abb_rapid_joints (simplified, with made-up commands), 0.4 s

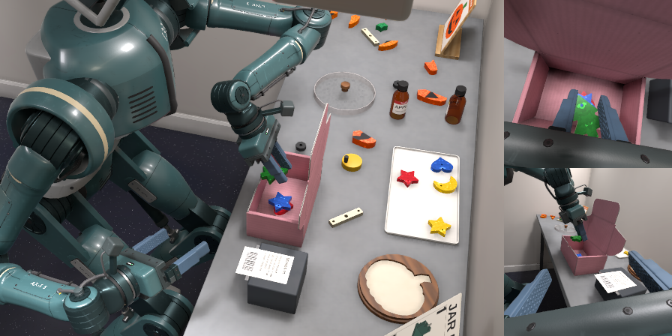R joints -31 25 38 129 -58 80 -95, 281 -243 164, 38 92 -7, 84 -32 43, 110. L joints 80 22 -92 129 -131 103 109, 381 42 113, 54 4 -84, 9 -100 1, 30. Torso joints 261. Base. Camera 662 -921 1127, -24 66 -71, 94 35 1
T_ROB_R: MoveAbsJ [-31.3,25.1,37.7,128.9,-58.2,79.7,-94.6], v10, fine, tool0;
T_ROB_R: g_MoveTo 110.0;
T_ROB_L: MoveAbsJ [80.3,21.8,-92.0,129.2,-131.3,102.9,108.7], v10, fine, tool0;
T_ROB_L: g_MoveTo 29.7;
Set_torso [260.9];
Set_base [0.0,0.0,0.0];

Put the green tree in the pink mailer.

T_ROB_L: MoveAbsJ [79.9,22.3,-93.2,128.6,-132.4,101.3,108.4], v30, fine, tool0;
T_ROB_L: g_MoveTo 22.4;
Set_base [0.0,-0.1,0.0];
